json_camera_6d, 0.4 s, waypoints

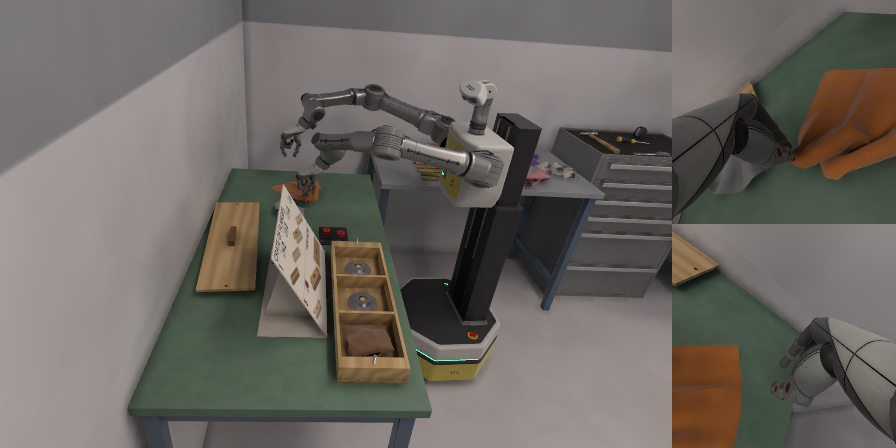R -215 -327 1963, -7 86 51, -100 -4 -8, 13, tips 15 30 134, 17 72 135, 7 47 80, -11 43 71. L -130 -134 1804, -7 86 51, 100 3 8, 0, tips 17 -42 135, 18 -58 136, 7 -48 68, -11 -47 60. Base. Camera 866, 7 -86 -51
{"right": {"position": [-0.215, -0.327, 1.963], "rotation": [0.049, 0.512, -0.857, -0.996, -0.036, -0.078], "gripper": 0.013, "thumb": [0.015, 0.030, 0.134], "index": [0.017, 0.072, 0.135], "middle": [0.007, 0.047, 0.080], "ring": [-0.011, 0.043, 0.071]}, "left": {"position": [-0.130, -0.134, 1.804], "rotation": [-0.052, -0.514, 0.856, 0.996, 0.031, 0.079], "gripper": 0.000, "thumb": [0.017, -0.042, 0.135], "index": [0.018, -0.058, 0.136], "middle": [0.007, -0.048, 0.068], "ring": [-0.011, -0.047, 0.060]}, "base": [0.000, 0.000, 0.000]}

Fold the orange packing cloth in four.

{"right": {"position": [-0.216, -0.321, 1.960], "rotation": [0.062, 0.512, -0.857, -0.996, -0.027, -0.088], "gripper": 0.013, "thumb": [0.015, 0.029, 0.134], "index": [0.017, 0.072, 0.135], "middle": [0.007, 0.047, 0.079], "ring": [-0.011, 0.043, 0.071]}, "left": {"position": [-0.127, -0.131, 1.797], "rotation": [-0.044, -0.513, 0.857, 0.997, 0.035, 0.072], "gripper": 0.001, "thumb": [0.021, -0.074, 0.121], "index": [0.024, -0.025, 0.121], "middle": [0.007, -0.048, 0.068], "ring": [-0.011, -0.047, 0.060]}, "base": [0.000, 0.000, 0.000]}
